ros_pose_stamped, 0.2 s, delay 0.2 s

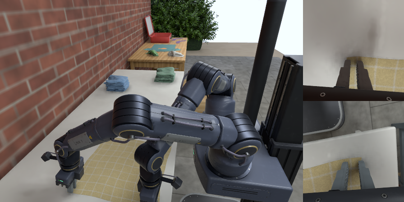R 310 294 814, -4 0 -100, 8 100 0, 18. L 638 276 815, 17 0 -98, -1 -100 -1, 11. Base. Camera 214 729 1457, 19 -87 -46, -98 -19 -3
right_pose: {position: {x: 0.3102, y: 0.2940, z: 0.8136}, orientation: {x: -0.040, y: -0.999, z: -0.001, w: 0.023}}
right_gripper: {position: 0.0181}
left_pose: {position: {x: 0.6384, y: 0.2757, z: 0.8148}, orientation: {x: -0.996, y: 0.005, z: -0.087, w: 0.002}}
left_gripper: {position: 0.0111}
base: {forward: 0.0000, left: 0.0000, turn_left: 0.000}

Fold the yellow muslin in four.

right_pose: {position: {x: 0.3100, y: 0.2890, z: 0.8108}, orientation: {x: -0.040, y: -0.999, z: 0.004, w: 0.025}}
right_gripper: {position: 0.0068}
left_pose: {position: {x: 0.6383, y: 0.2714, z: 0.8126}, orientation: {x: -0.996, y: 0.005, z: -0.087, w: 0.001}}
left_gripper: {position: 0.0000}
base: {forward: 0.0002, left: 0.0002, turn_left: 0.000}
